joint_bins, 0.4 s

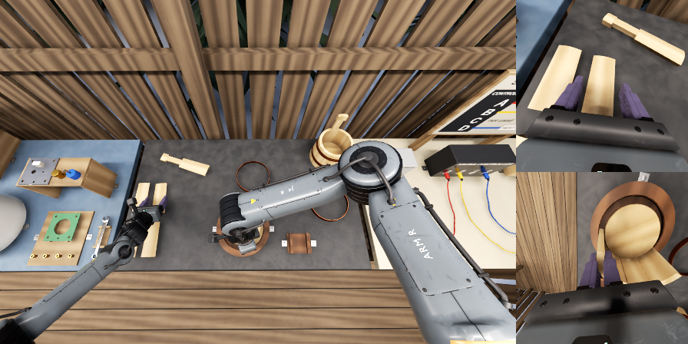R joints 79 -2 -117 99 -67 -10 -98, 287 39 958, -7 -3 -100, 94 33 -8, 13. L joints -1 53 -45 81 15 -16 -116, 471 445 837, 77 6 -63, 8 -100 0, 67. Torso joints 675. Base. Head 0 66. Camera 219 0 1705, 41 0 -91, 0 -100 0

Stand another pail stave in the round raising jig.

125 127 124 123 131 127 122 0 134 119 126 112 127 135 125 181 128 128 128 128 128 128
